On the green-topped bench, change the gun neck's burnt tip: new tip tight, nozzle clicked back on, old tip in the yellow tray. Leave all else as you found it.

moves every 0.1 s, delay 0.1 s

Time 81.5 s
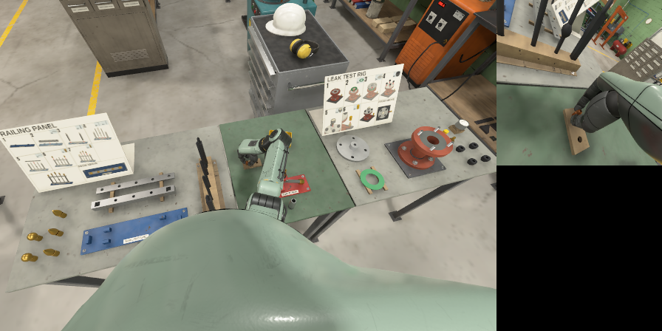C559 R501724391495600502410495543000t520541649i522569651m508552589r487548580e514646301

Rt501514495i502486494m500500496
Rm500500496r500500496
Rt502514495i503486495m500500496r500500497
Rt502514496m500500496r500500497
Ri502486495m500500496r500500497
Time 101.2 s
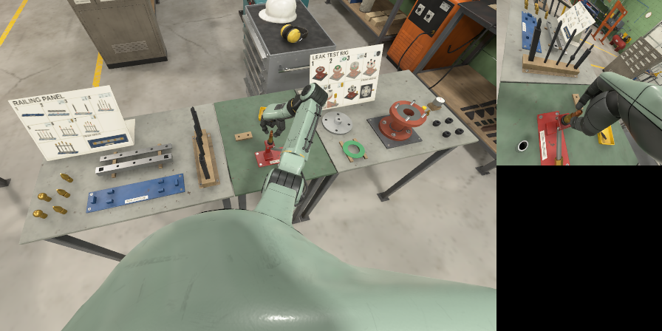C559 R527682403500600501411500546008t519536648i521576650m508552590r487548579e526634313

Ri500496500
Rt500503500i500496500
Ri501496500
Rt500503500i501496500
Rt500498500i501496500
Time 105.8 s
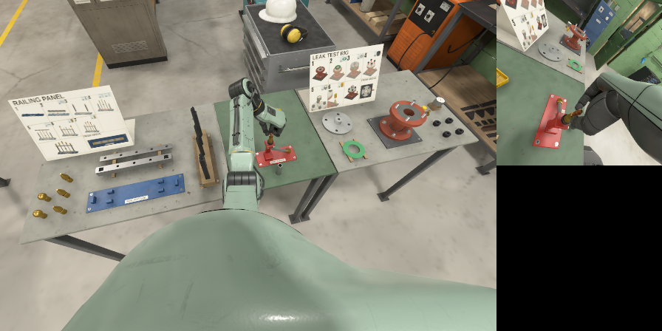C559 R528682402500600499599500511006t519538648i521573650m508554576r487552568e499640311

R500501500501461500500i500502500m500499507r500497508
R500500500501462500500m500496507r500497508
R500500500501462501500t501499501i500501501m500499507r500499506
R501500500500464501500m499500506
R500500500500465500500r500500502
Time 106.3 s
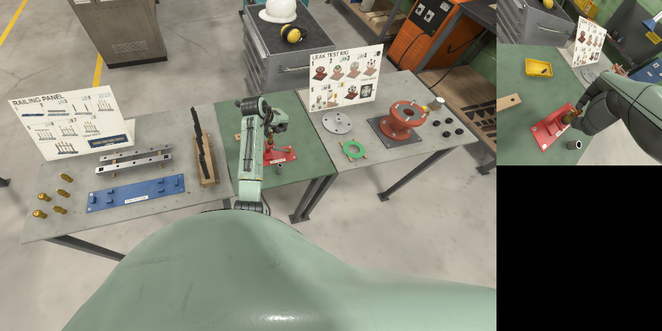C559 R527682402500600499567501574008t519537649i521576651m508552587r487548578e504651296

R500501501501466501500
R500501500501466501500m500500501
R500500500500466501500
R500500500500466501500
R501500501500466502500
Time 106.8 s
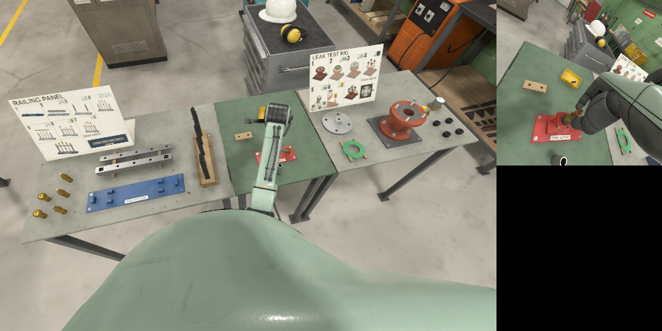C559 R527682402501600499513500599008t520537649i521576651m508552589r487548579e510652292

R501500501500466502500
R500501500500466501500
R500500500500465501500
R500500500499464501500
R500500500499463501500
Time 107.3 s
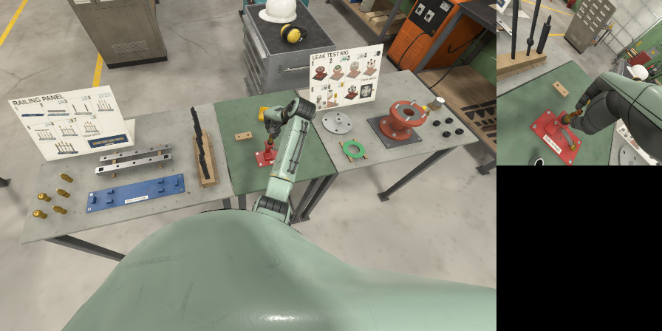C559 R527682403501600500443500582008t520537649i521576651m508552589r487548579e520645302

R500500500499462501500
R500499500499464501500
R500498500499477502500
hold
hold
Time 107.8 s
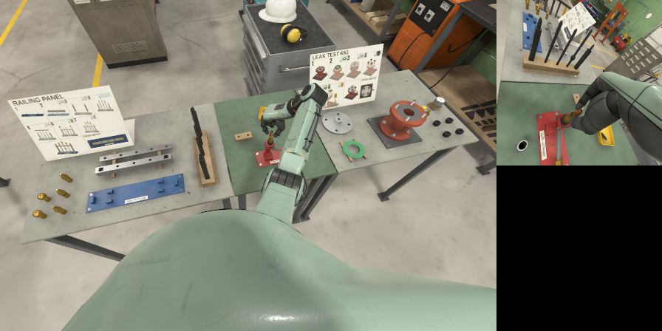C559 R527682402500600500411500545008t520537649i521576651m508552589r487548579e526633313

hold
R500500499500500500500t500502500i500497500
Rt500506500i501493500
hold
Rt500506500i501493500
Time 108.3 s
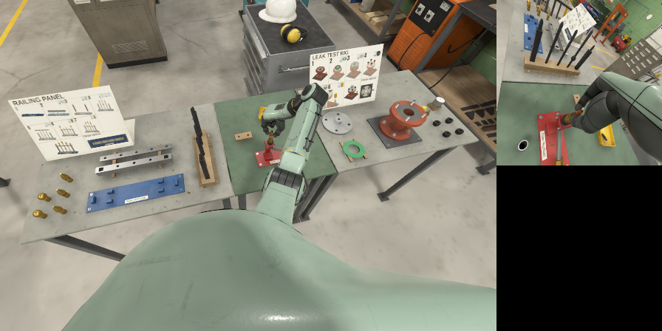C559 R527682402500600500411500545001t520541649i522570651m508552589r487548579e526634313

Rt500501499
Rt500507498i501492497m500500499r500500499
Rt501513495i502486494m500500496r500500497
Rt502518494i503482493r500500496
R500499500500502500500m500500496
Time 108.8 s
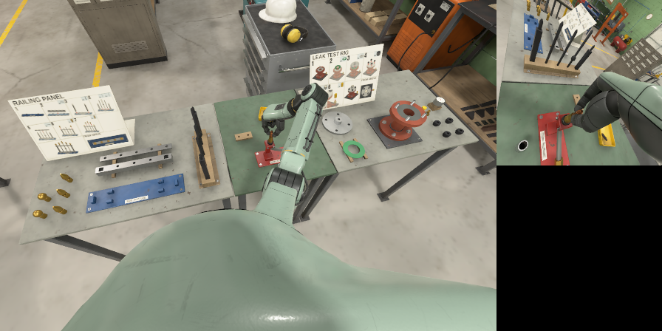C559 R527682402500600500411500545000t520542648i522568650m508552586r487548576e526634313

R500499500500515500500m500500496r500500497
R500500500500530499500m500500496r500500497
R500499500500536499500t502518494m500500496r500500497
R500500500500537500500i502483493m500500496r500501497
R500500500500537500500
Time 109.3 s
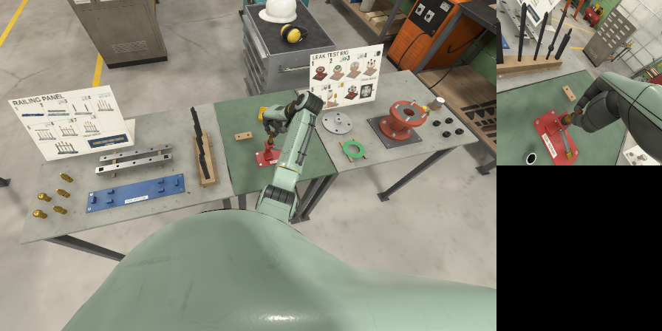C559 R527682403500600499439500579000t519543648i522568651m508552580r487548572e522642305

R500500500500536499500m500501497r500501497
R500500500501535499500
R500500499501534499500
R500499499500534500500m500501498r500501498
R501500500500534500500
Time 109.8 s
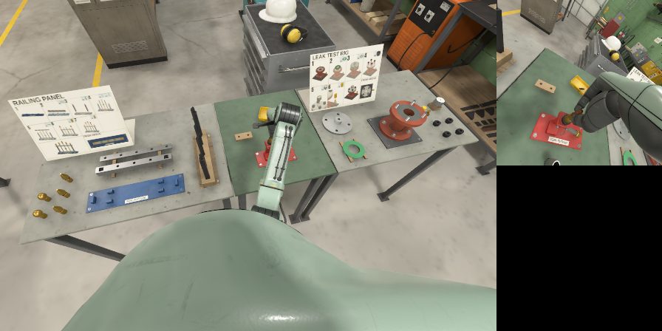C559 R527682402500600500503500600000t519543648i522568650m508554577r487550569e513651293

R501500500500534499500
R500499499499534499500
R500499499499534499500
R500500500500535499500
R500499499500536500500
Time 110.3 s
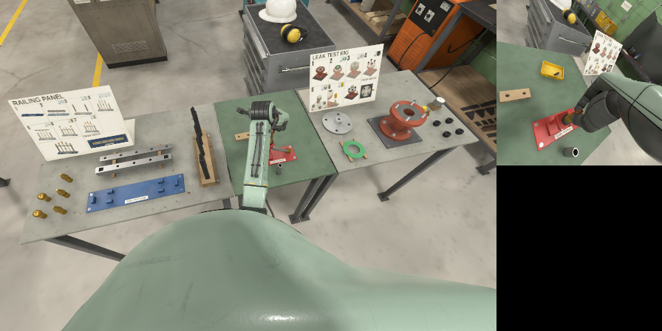C559 R527682402500600500569500572000t519543648i522568650m508554575r487551567e504651295

R500499499499538500500t504517495r500501500
R500500500499539499500
R500499499499539499500
R500499499499539500500
R500500500499539500500
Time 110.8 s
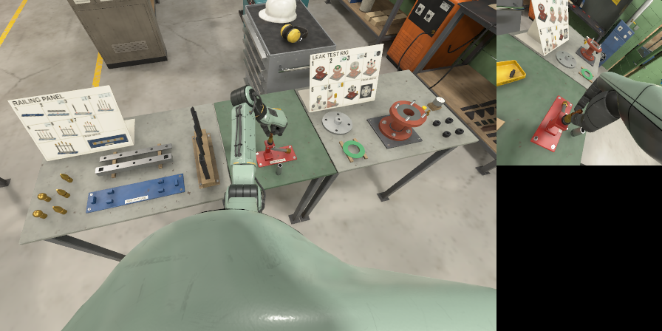C559 R528682402500600500600500506000t520543649i522568650m508554575r487551567e499640311

R500499499500535500500
R499499499500530500500
R499499500499528500500
R500499499499523500500
R500499499500511500500
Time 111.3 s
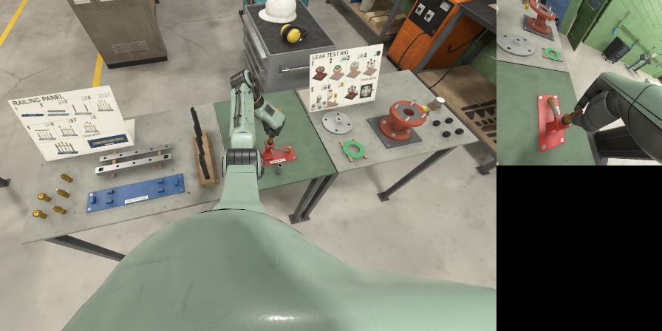C559 R527683402500600500587500451000t520543649i522568650m508554575r487552567e499623327

hold
hold
Rt502514495i502486495
Rt501505498i501495498
R499499500500498501500t499500500i500501500
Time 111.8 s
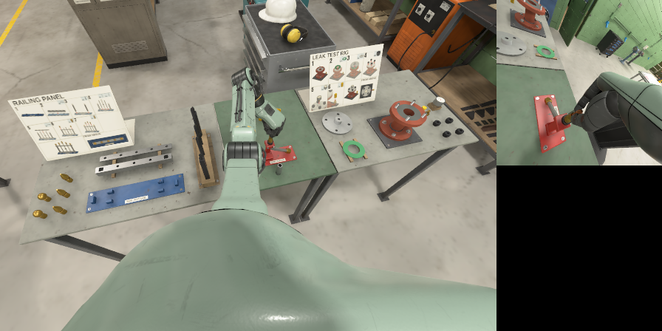C559 R527682402500600500586500449000t520542649i522568650m508554575r487552567e499622328

R499499500500496500500t500499500
R500499499500491500500
R500500499500485500500t500499500i500500499
R500500500500477500500t500498500i500502500
R500500500500471500500t500494500i499507500m500500502r500499503
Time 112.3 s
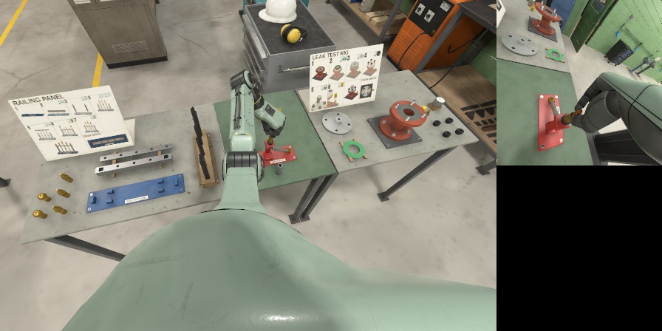C559 R528682402500600500596500472003t520540649i522571650m508554575r487551567e499630321

R500500500500468500500t500495500i499507500m500497505r500498507
R499501500501464500500t500498500i499504500m500498509r500497508
R500501500501461500500m500499505r500498507
R500500499501461500500i500499500m500500503r500499505
R500500499501462500500m500500503
